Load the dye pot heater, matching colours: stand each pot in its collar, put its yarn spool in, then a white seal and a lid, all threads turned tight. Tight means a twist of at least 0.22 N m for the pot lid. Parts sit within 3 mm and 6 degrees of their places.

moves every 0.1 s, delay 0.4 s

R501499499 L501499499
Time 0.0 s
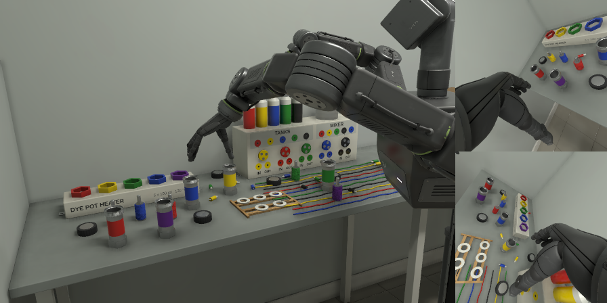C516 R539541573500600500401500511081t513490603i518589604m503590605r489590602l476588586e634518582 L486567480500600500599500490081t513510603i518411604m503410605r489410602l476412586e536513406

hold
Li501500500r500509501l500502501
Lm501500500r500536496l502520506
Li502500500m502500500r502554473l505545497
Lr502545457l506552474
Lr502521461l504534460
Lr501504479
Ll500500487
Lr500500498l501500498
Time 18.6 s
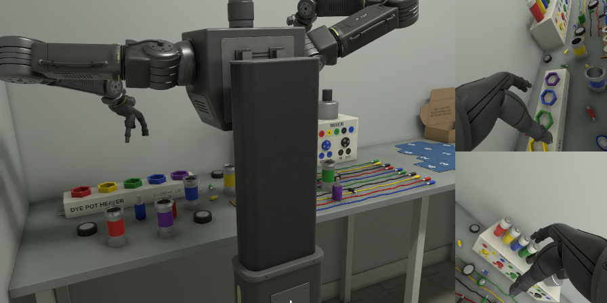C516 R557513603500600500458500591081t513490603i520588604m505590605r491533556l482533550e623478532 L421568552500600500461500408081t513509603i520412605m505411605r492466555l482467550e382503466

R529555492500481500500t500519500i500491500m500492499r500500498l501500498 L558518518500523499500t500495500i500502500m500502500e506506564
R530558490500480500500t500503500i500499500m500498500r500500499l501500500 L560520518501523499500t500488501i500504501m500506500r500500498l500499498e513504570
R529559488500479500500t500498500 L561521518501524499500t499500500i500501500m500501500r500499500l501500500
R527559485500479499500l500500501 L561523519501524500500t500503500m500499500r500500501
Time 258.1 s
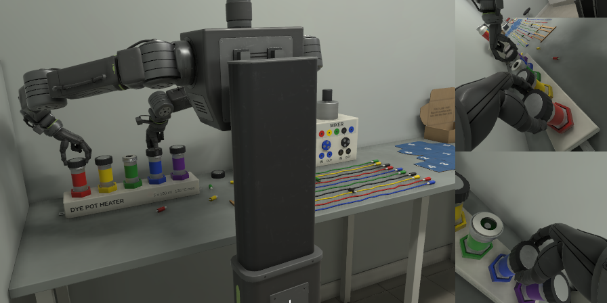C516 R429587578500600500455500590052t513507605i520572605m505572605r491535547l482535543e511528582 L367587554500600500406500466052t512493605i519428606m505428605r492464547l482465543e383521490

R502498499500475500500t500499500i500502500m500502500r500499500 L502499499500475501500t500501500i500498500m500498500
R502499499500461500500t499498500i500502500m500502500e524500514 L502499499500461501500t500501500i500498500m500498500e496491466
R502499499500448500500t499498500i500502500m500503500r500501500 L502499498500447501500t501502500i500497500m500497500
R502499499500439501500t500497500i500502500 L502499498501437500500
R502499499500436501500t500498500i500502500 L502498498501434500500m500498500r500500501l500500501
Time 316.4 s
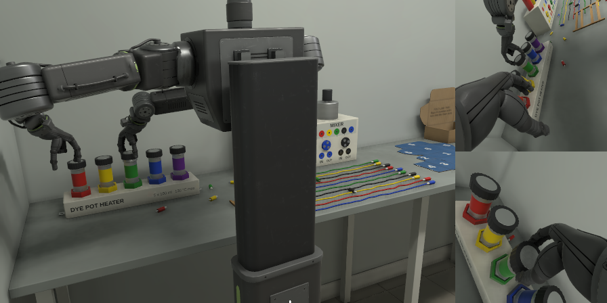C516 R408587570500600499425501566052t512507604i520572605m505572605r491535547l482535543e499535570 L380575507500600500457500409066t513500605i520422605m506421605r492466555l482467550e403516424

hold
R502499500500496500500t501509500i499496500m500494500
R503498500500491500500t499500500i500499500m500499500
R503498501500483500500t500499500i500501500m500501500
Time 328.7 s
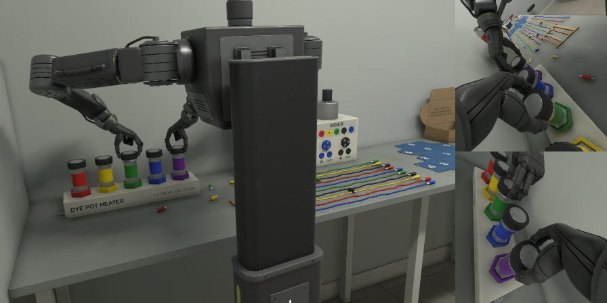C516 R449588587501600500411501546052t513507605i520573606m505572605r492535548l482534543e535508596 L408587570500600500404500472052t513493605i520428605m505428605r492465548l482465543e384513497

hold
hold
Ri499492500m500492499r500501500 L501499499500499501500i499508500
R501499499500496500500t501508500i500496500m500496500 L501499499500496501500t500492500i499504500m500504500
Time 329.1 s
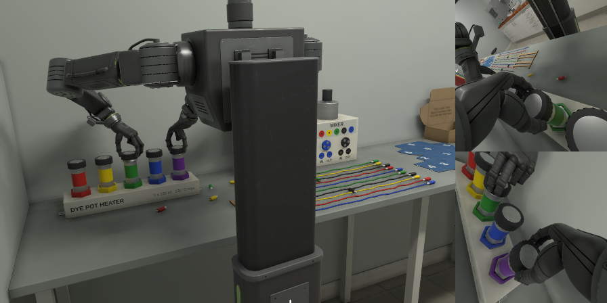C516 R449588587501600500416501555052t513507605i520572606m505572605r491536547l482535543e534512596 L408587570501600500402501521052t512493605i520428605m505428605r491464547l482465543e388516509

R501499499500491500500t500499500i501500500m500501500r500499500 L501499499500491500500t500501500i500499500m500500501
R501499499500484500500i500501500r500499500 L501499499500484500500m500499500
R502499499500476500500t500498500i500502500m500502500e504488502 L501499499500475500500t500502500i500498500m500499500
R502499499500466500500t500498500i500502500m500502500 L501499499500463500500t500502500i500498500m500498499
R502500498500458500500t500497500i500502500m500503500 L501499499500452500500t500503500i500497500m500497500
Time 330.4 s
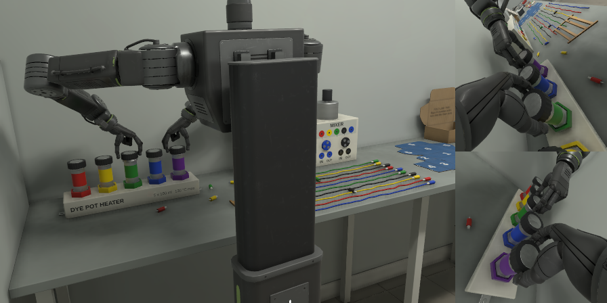C516 R449588587501600501401501485062t514502605i520577606m505577605r491535547l482535543e534504595 L408587570500600500418500442062t512498605i521423605m505423606r491464548l482465544e382512492

R501498498499466501500r500500502l501499502 L503498499500460499500l501501502
R501499499500465501500r500500502l500500501 L502499500501458499500r500500502
R501499499500463500500i500501500l500500501e468508489 L501499501501455500500
R501500500501457500500r500500502 L500498501501447501500r500500501
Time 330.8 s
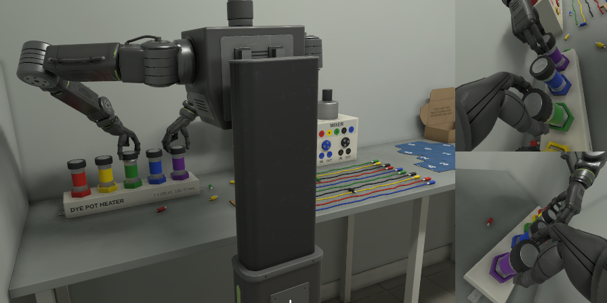C516 R449588587501600501414501450062t513502605i520576606m505577605r491534551l482534546e537518596 L408588570499600500452499412063t513498605i520423605m505423605r491465552l481466548e382505489

R501499499500453500500e451499481 L500498501501438501500e505517521
R501499499500464500500 L501498501502432501500
R501498499500480500500 L501498501502433502500e512510547
L502498500501452502500
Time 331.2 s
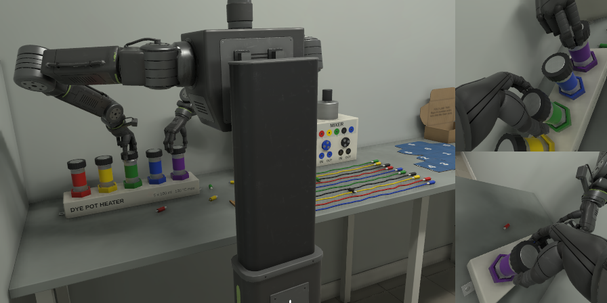C516 R449588587500600500440500420061t513502605i520576606m506577605r491534554l482533549e531524593 L408588570501600499497499400063t513498605i520423605m505423605r491466555l482467550e381509485

L503498500500474502500
hold
hold
hold
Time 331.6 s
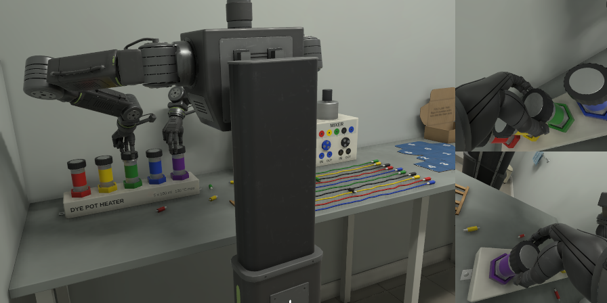C516 R449588587500600499479499402062t513502605i520577606m506577605r492534555l482533550e518524588 L408587570501600500565500424063t513498605i520423605m505423605r491466555l482467550e383514494

hold
hold
L502500500500500500500
R503500500
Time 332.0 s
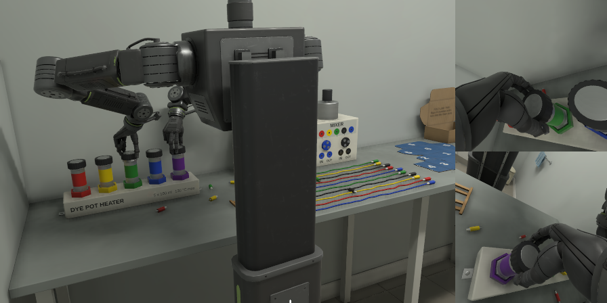C516 R449588587500600500481500402062t513502605i520577606m506577605r492534555l482533550e518524588 L408587570499600500581501441063t513498605i520423605m505423605r491466555l482467550e385515500

R502500500
L501499499
hold
hold
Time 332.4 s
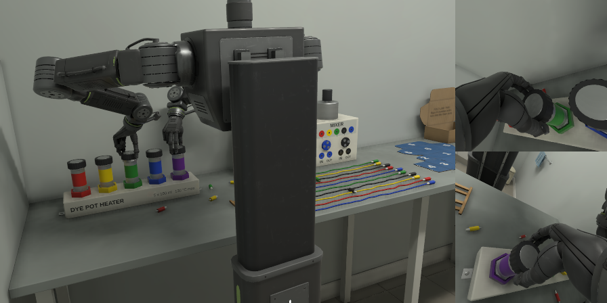C516 R449588587500600500481500402062t513502605i520577606m506577605r492534555l482533550e518524588 L408587570499600500581501441063t513498605i520423605m505423605r491466555l482467550e385515500

hold
R502499498500503500500t500504500i500496500m500495500 L501499499500503500500t500495500i500506500m500505500
R502499498500506500500t500510500i500490500m500489500 L501499499500507499500t500489500i500511500m500511500
R502499498500509500500t500511500i500489500m500489500 L501499499500509499500t500488500i500511500m500512500
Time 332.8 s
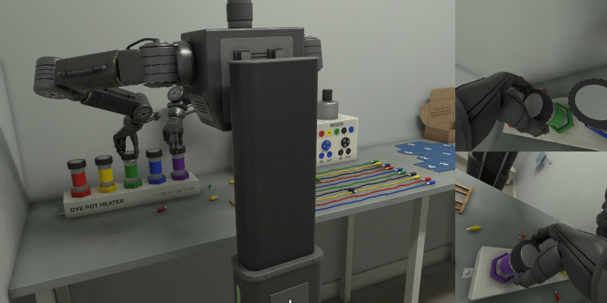C516 R449588587500600500481500402062t513502605i520577606m506577605r492534555l482533550e518524588 L408587570499600500581501441063t513498605i520423605m505423605r491466555l482467550e385515500

R502499499500511500500t500499500i500502500m500500499 L502499499500511500500t500496500i500501500m500500499
R502499499500515501500t501507500i499500500m499498499r500500499 L502499499500515500500t500489500i500503500m500501499r500500498l500499498
R502499500500522501500t501515499i499497500m499495499r500500497l501500498e520495509 L502499499500522500500t500481499i499507500m500505499l501500498e496494487
R502499500501537500500t502518499i499493500m499491499 L501499499499537500500i499509500m500507499r500500498
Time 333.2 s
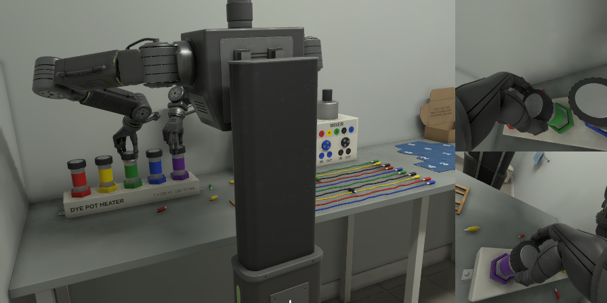C516 R449588587500600500477500403054t513506605i520572606m506572606r492534555l482533550e519524588 L408587570500600500578500437054t513495605i520428605m505428606r491466555l482467550e384514499

R502499500501552500500t502518498i499491499m500489498 L501499500499553500500t500481498i499511500m500509499r500500498l501500498
R502499499500562500500i499490499m500488498r500500498l500500498e536472515 L501500499500563500500t500482498r500500498e493484474
R501499499500563501500t501517498r500500498 L502500498500566499500r500500498l500500498
R502499499499551502500r500500498l500500498 L502499499501559499500t500483498r500500498l500500498
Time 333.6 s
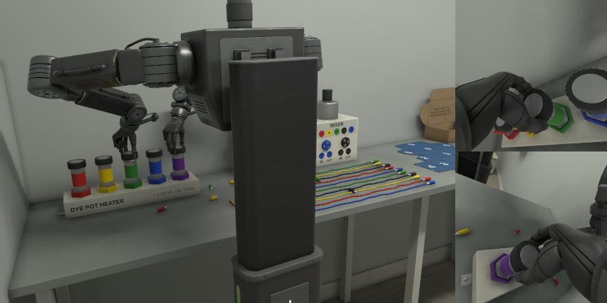C516 R449588587500600500458500409053t512507605i520573606m505573605r492534553l482533549e524523591 L408587570500600500564500423053t513493605i520428605m505427605r491466553l482467548e383514495

R502498499499535502500 L500499500501548499500e503474511
R502498499499522501500i499492500m499490499r500500498l501501498e488467496 L498499501501539500500m501510499r500500498l500500498
R501498500500517500500e484472494 L499499501501537500500
R502499500500518500500e480471491 L501499500500541500500i499511499r500499498l500499498
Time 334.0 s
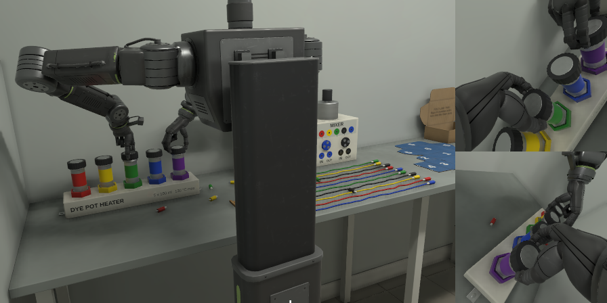C516 R449589587502600501414502449052t513507605i520572605m505572605r492534551l482533547e535515596 L408587570500600498508498400052t513492605i520427606m505427605r492466551l483467546e381508487

R502499498500520500500t502518498r500501498l500501499e488481494 L502499499500547500500
R502499498499522500500 L502499499500553499500
R501499498499525500500 L502499499500560499500
R502499500500528501500 L504499500500566499500r500499499l500499500e514518544
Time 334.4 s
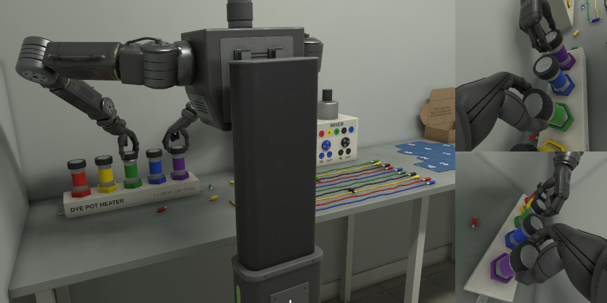C516 R449588587500600501401501483052t512507605i520572605m505572605r492533549l483534544e532501595 L408587570499600499452499412052t513493605i520428606m505428605r492466549l482467544e382503489

R502499500501530501500 L503499499500570500500e520511555
R501498501501531501500 L503499499500563499500
R501498500500531500500t504517498m500489498r500501499l500500499 L502498499499542500500
R501499500500527500500e496514499 L502499498499521500500
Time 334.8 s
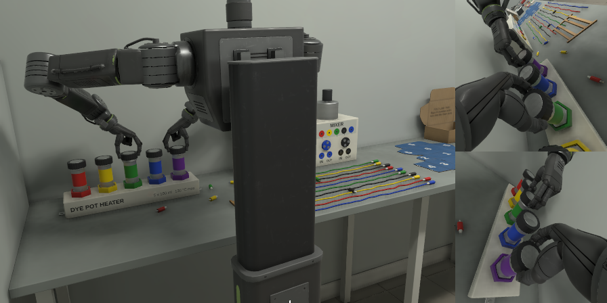C516 R449589586501600500400501509052t511508605i520572605m505573605r492534548l482535544e532500595 L408587570499600500410499456052t513493605i520428605m505428605r492465548l482466543e383512494

R502499499500518500500
hold
hold
hold
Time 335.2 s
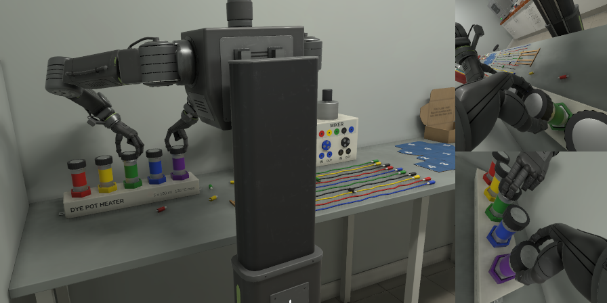C516 R449589587501600500409501542052t513507605i520572605m505573605r492535547l482535543e535509596 L408587570500600501402500519052t513493605i520428605m505428605r492464547l482465543e388515509

hold
hold
Rt501518498r499501500
hold
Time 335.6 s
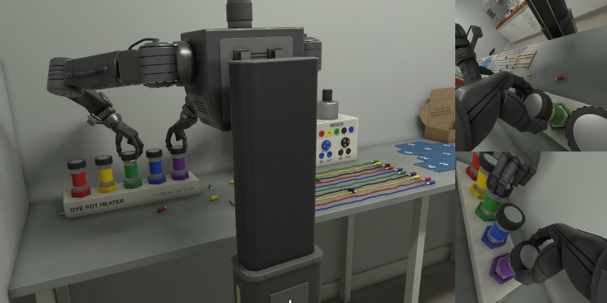C516 R449589587500600500415500552052t514507605i520572605m505572605r492535547l482535543e534511596 L408587570500600500402500522052t513493605i520428605m505428605r492464547l482465543e389515510

hold
hold
R501498499500508500500
R501498499500516500500
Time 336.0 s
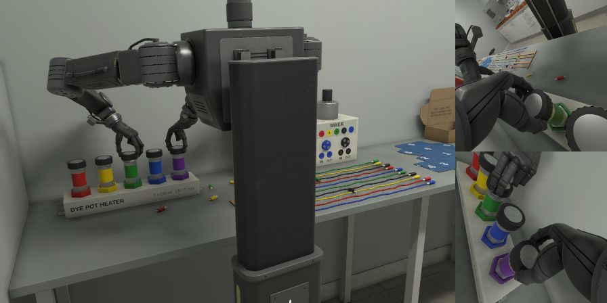C516 R449589587500600500415501552052t514507605i520572605m505572605r492536547l482535543e534511596 L408587570500600500402500522052t513493605i520428605m505428605r492464547l482465543e389515510

R502498499501522500500
R502498499501524500500e486506496
R502499499501524500500
R502499500500524500500 Lt502482498
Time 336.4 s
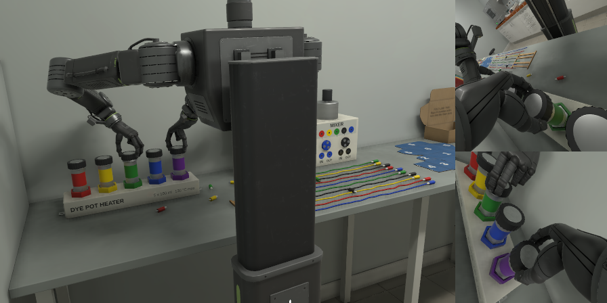C516 R449589587501600500417501556052t514507605i520572605m505572605r491536547l482535543e534511596 L408587570500600500402500522052t513493605i520428605m505428605r492464547l482465543e389515510

R502498499500524500500
R502498500500523500500
R502498499500517500500
hold
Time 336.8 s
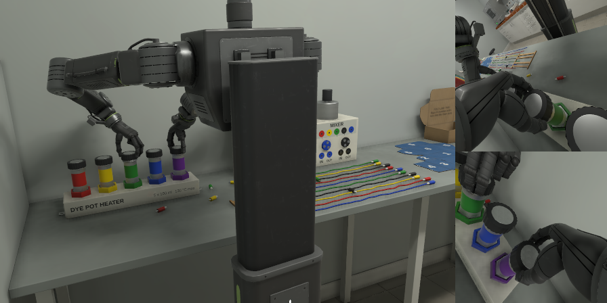C516 R449589587501600500435500576052t512507605i520572605m506572605r491536547l482535543e530514594 L408587570500600500402500522052t512493605i520428605m505428605r492464547l482465543e389515510

Rt507518498
R502499499500499500500t509518498i497492499
R502499499500499500500
hold
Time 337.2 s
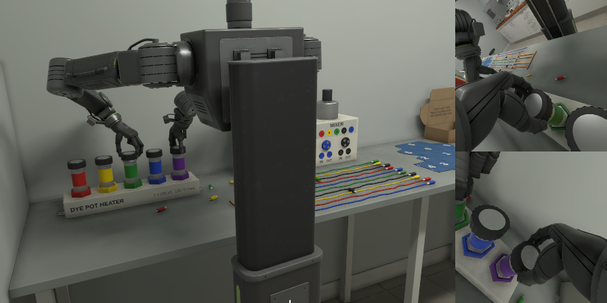C516 R449588586501600500454501589052t509508604i521572606m506573605r491536547l482535543e526517593 L408587570500600500402500522052t513493605i520428605m505428605r492464547l482465543e389515510

Rt510518499
hold
Rt508514499i498494500m499491499 Lt501486499i500508500m500506499
Rt502505500i499498500m500497500 Lt500495500i500503500m500502500
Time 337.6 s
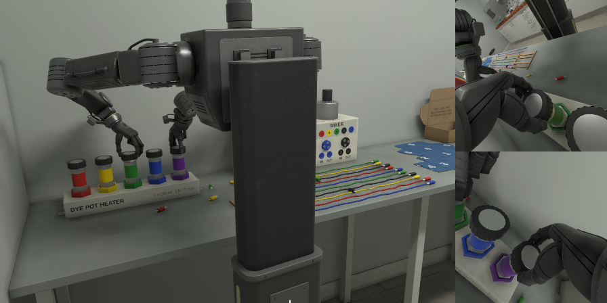C516 R449589586500600500454501589052t509508604i521572605m507573605r491536547l482535543e526517593 L408587570500600500402500522052t513493605i520428605m505428605r492464547l482465543e389515510

Rt499500500i500501500m500501500 Lt500501500i500499500m500499500
Rt499499500i500501500m500501500 Lt500501500i500499500m500499500
Rt500498500i500502500m500502500 Lt500502500i500498500m500498500
Rt500498500i500502500m500502500 Lt500502500i500498500m500498500
Rt500494500i500506500m500505500r500499501l500500501 Lt500503500i500497500m500497500
Rt502495500i499505500m499504500l501498502 Lr500501501l500500501
Ri499503500m499502500r500498505l500499504 Lr500501504l500501503
Ri499500500m499500500r500499504l500499503 Lr500501503l500501502
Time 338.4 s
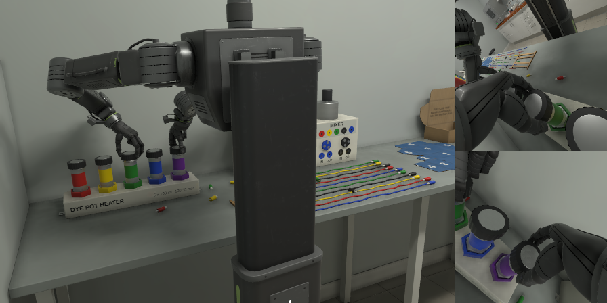C516 R449588586501600500454501589057t510505605i521574605m507576605r491536547l482535543e526517593 L408587570500600500402500522057t512496605i520426605m505426605r492464547l482465543e389515510

R502498500t501499500 L502499499500499500500r500501506l501502504
R502491500t501500500r500501503l500500503 L502499499500496500500l500500503
R503482499500499500500t501500500e502484502 L502499499500492500500
R507475498500496500500r500500503e504471504 L501499499500484500500r500500502l500500501
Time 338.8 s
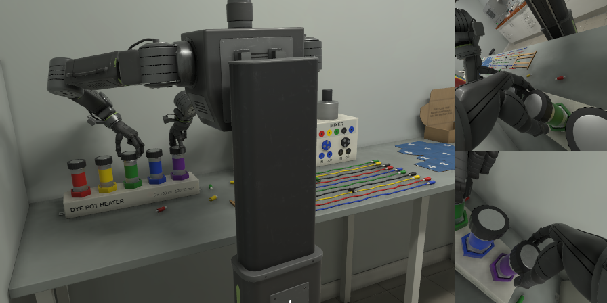C516 R449588586501600499454501589066t511500605i520579605m506579605r491534550l482533545e526517593 L408587570500600500402500522062t512498605i520424605m505423605r492465550l481466545e389515510

R513472498500493500500l501500501 L501499499500475500500l501501502
R523478497500487500500l501500501 L501499499500459501500e487497469
R532483496500482500500 L502498499500445501500e485491461
R538490495500477500500r500500501 L502499499501434500500
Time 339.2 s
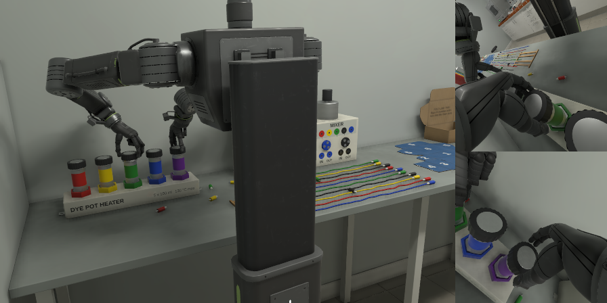C516 R449585586501600499454501589066t512500605i520579605m506579605r491535553l481533549e526515593 L408587570500600500401500516062t512498605i520424605m505423605r492466554l481466548e388515509

R539493494500476500500e551494507 L502499499501432500500e489480460
R535496495500479500500e547496505 L502498499501439500500
R529497496500483500500 L502498500501449499500
R524499497499485500500 L502498500501457499500e499481493
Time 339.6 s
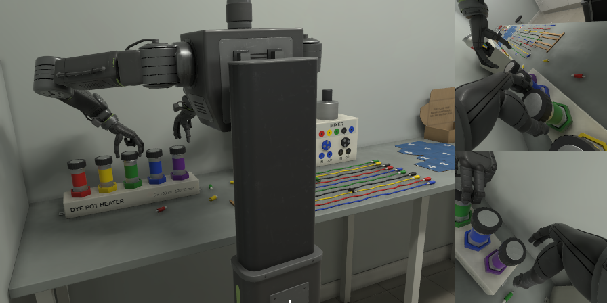C516 R456578586500600500440500580066t512500605i520579605m506579605r491534555l482533550e533506595 L408588570499600499405499468062t512498605i520424605m505423605r492466555l482467550e385514500

R523499498499486500500 L503499499501460499500
R523499497500486500500 L503499499501459499500
R524499497500486500500 L503498499501458500500
R525499496500485500500 L501498500501454500500
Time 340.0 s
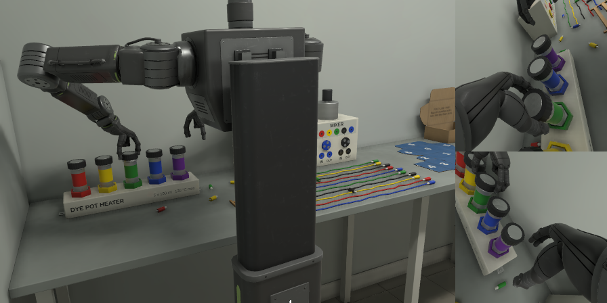C516 R468577585500600500423500564066t512500605i520579605m506579605r491534556l482533550e549504598 L408588570499600499447498415062t512498605i520424605m505423605r492466555l482467550e382506490

R529500496500483500500 L500498501501446501500
R531500496500482500500 L500498502501438501500e504520521
R528501497500484500500 L500498502502432501500
R521500498499488500500 L501498501502434501500e512508546
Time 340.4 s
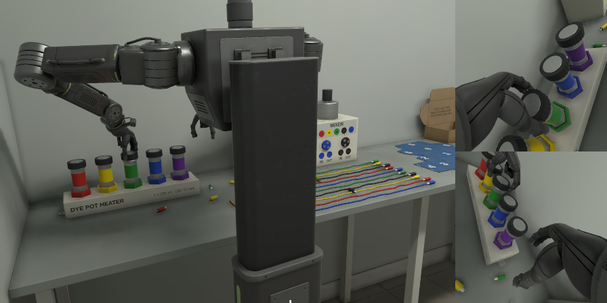C516 R474577584500600500414500552066t512500605i520579605m506579605r491534556l482533550e559502598 L409588570500600498485498401062t512498605i520424605m505423605r492466555l482467550e381506487

R512500498499493500500 L501499500501453501500
L501499499
R502500498500499500500
R500499498
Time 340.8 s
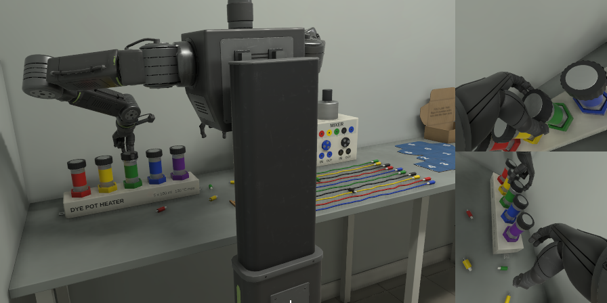C516 R484577583500600501406500534066t512500605i520579605m506579605r491534556l482533550e571500596 L408587570501600499550498413062t512498605i520423605m505423605r492466555l482467550e382513491

hold
hold
hold
L500500500
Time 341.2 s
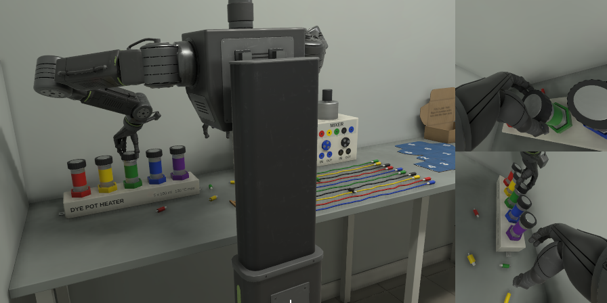C516 R487577583500600500404500528066t512500605i520579605m506579605r491534556l482533550e574499595 L408587570501600500581500441062t512498605i520423605m505423605r492466555l482467550e384514500

R500500499 L500500500
L500500500
hold
R500499499
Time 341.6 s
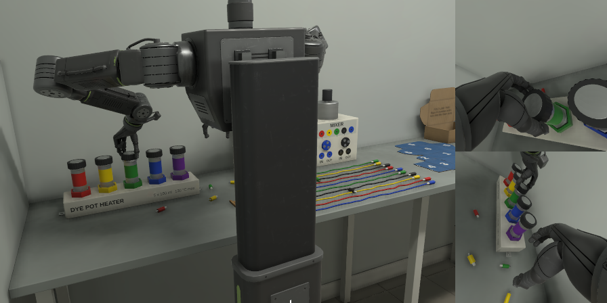C516 R487577583500600500404500528066t512500605i520579605m506579605r491534556l482533550e574499595 L408587570500600500581500441062t512498605i520423605m505423605r492466555l482467550e385514500

hold
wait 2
L500499499500503501500t500495500i500506500m500506500
L500499498500507501500t500489500i500512500m500512500
L500499498500509501500t500489500
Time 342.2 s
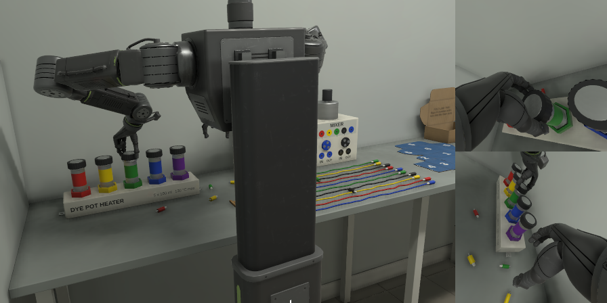C516 R486577583500600500404500528066t512500605i520579605m506579605r491534556l482533550e574499595 L408587571500600500580500441062t512498605i520423605m505423605r492466555l482467550e385514500

L500499498500511500500t500498500i500499500m500500499
L500499498500515500500t500491500i499502500m500502499r500500498l500500499
L501499498500522500500t500483499i499505500m500505499l500500498
L500499499500537500500t499482499i499508500m500507499r500500497e493492475
L500500499500553500500t499481498i499510499m500510498l501500498
